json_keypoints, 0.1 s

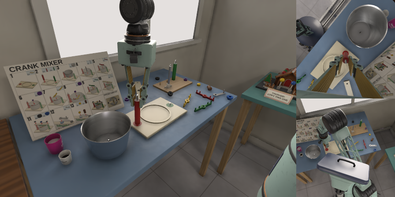R 533 398 134, 1 0 -100, 62 78 1, 23. Base. Camera -10 607 488, 78 -37 -51, -41 -91 3
{"arm": {"points": [531.9, 397.8, 253.9, 519.5, 380.7, 133.7, 546.4, 414.8, 134.0]}, "base": [0.0, 0.0, 0.000]}

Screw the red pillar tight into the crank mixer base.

{"arm": {"points": [532.6, 398.7, 253.9, 519.3, 390.8, 133.8, 547.3, 407.8, 134.0]}, "base": [0.0, 0.1, 0.000]}
